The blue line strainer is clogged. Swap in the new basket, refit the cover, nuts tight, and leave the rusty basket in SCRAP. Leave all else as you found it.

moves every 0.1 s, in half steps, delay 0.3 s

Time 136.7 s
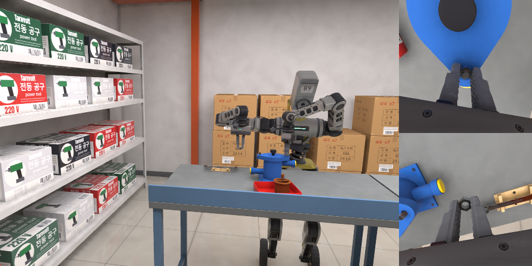C510 R559591653500600500403500526016e537557718 L624598642500600500546500589016e692522652

L499500498499592502500
L499500498500608500500
L499500498500608500500e509526476
L499500498499608502500
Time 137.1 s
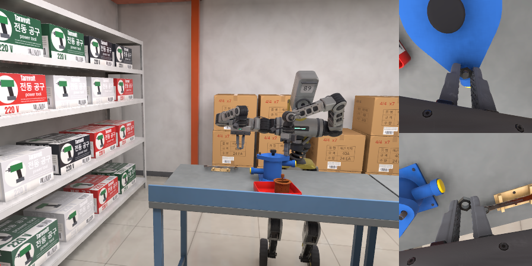C510 R559591653500600500403500526016e537557718 L624598642500600500565500576016e693523651

L499500498499608502500e508524481
L499500498500608500500
L501500498500608500500
L501500498500608500500e505524485
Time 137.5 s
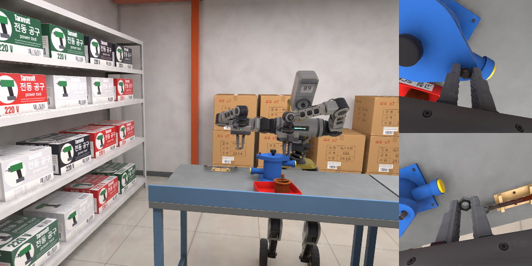C510 R559591652500600500403500526016e537557718 L624598642500600500600500504016e695529646

L501500498500608500500
L501500498500608500500e502524486
L501500498500608500500
L501500498499606502500e503518490
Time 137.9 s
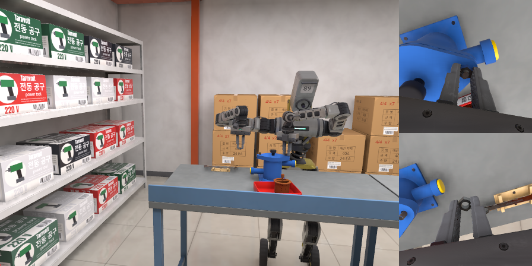C510 R559591652500600500403500526016e537557718 L624598642500600500570500429016e696534642

L501500498499606502500
L501500498500608500500
L501500498500608500500e498516493
L501500498500608500500
